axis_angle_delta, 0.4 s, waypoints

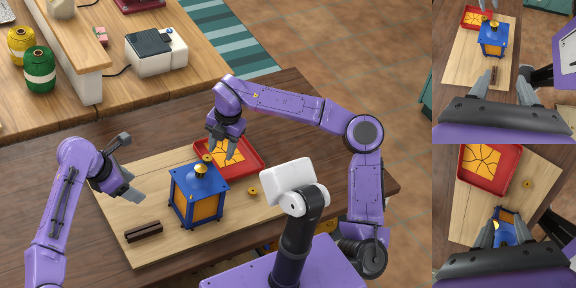R 513 -108 187, 0 0 -100, -83 -56 0, 42. L 428 186 260, -2 -63 -77, -100 3 0, 56. Camera -581 657 1566, 58 -39 -71, -47 -88 10

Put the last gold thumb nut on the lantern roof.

right position: -2.9 -5.7 -1.2; rotation: -0.01 0.00 1.00 35.1
left position: 0.0 -0.1 0.0; rotation: 0.97 -0.17 0.16 0.1
